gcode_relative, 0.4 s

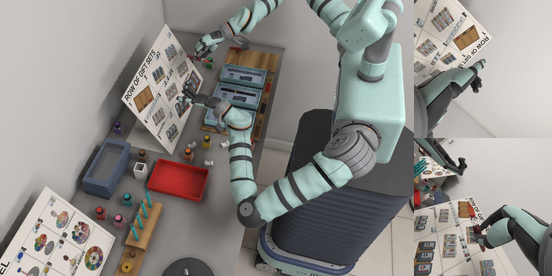R 580 -123 266, 47 24 -85, 62 60 51, 2, tips 13 30 104, 14 52 105, 5 38 53. L 547 80 343, 47 -8 88, -82 33 47, 0, tips 54 -80 67, 19 -54 80, 4 -56 85. Base. Camera 274 865 1142, 16 -59 -79, -96 -27 0

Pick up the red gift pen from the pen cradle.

T1 G91 G1 X-12.3 Y45.3 Z23.1 A-9.5 B-9.3 C22.7 S0.0
T2 G91 G1 X11.1 Y-2.5 Z6.4 A2.6 B1.7 C-4.8 S0.0
